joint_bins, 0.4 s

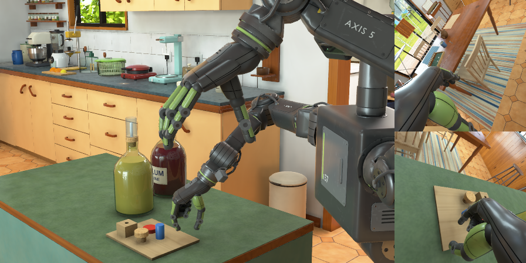R joints 92 77 -113 131 -140 58 -107, 409 -287 52, 1 0 -100, 100 -1 1, 22, tips 15 21 124, 16 73 125, 6 43 74, -10 40 66, -21 39 60. L joints -6 123 40 91 114 -83 22, 420 372 463, 0 0 -100, -100 0 0, 96, tips 15 12 123, 21 -106 124, 4 -106 125, -13 -107 122, -28 -104 102. Torso joints 396. Base. Camera 506 1123 643, -9 -97 -22, -100 9 -2

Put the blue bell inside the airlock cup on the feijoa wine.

139 132 137 134 147 138 117 74 128 126 128 128 130 128 128 128 128 128 128 128 128 128 128 128 128 128 128 128 128 128 255 128 128 128 128 128 128 128 128 128 128 128 128 128 128 128 128 128 128 128
